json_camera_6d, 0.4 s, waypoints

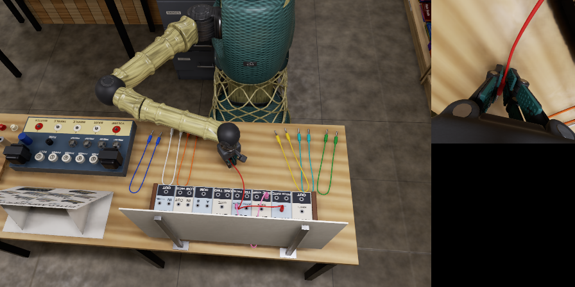R 59 70 1430, 6 44 89, -87 47 -17, 12. Base. Camera 2160, -7 -46 -88
{"arm": {"position": [0.059, 0.070, 1.430], "rotation": [0.498, 0.764, -0.411, -0.865, 0.471, -0.173], "gripper": 0.012}, "base": [0.000, 0.000, 0.000]}

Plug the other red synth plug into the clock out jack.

{"arm": {"position": [0.058, 0.067, 1.425], "rotation": [0.498, 0.764, -0.411, -0.865, 0.471, -0.172], "gripper": 0.000}, "base": [0.000, 0.000, 0.000]}
